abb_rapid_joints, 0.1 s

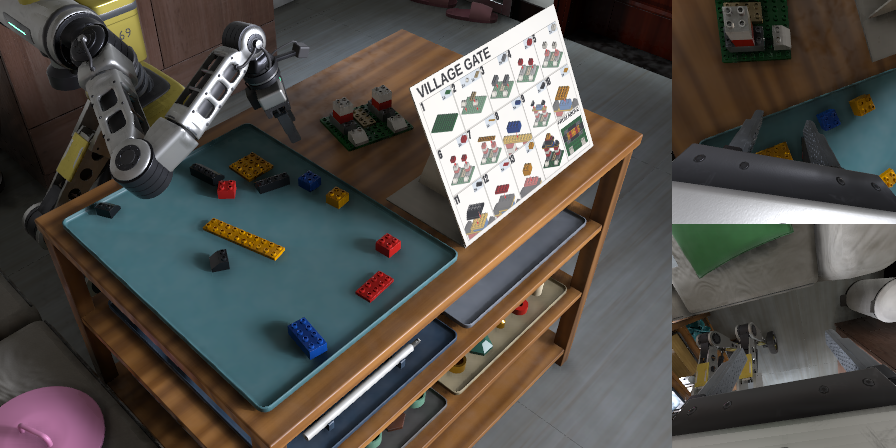R joints 43 97 -22 128 -73 103 -144, 281 -371 887, 0 0 -100, 0 -100 0, 110. L joints 56 61 95 125 102 103 -34, -160 522 866, -30 18 -94, 54 84 -1, 57. Torso joints 238. Base. Camera 606 1448 1691, -51 -54 -67, -71 70 -2
T_ROB_R: MoveAbsJ [43.1,97.1,-22.4,127.8,-72.8,103.0,-144.2], vmax, fine, tool0;
T_ROB_R: g_MoveTo 110.0;
T_ROB_L: MoveAbsJ [56.3,61.1,95.1,124.6,102.1,102.6,-34.4], vmax, fine, tool0;
T_ROB_L: g_MoveTo 56.6;
Set_torso [237.6];
Set_base [0.0,0.0,0.0];

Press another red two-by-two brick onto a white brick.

T_ROB_R: MoveAbsJ [43.0,97.3,-22.7,127.8,-72.9,102.7,-144.3], vmax, fine, tool0;
T_ROB_L: MoveAbsJ [66.7,54.5,85.9,126.4,95.1,106.1,-34.7], vmax, fine, tool0;
Set_torso [238.7];
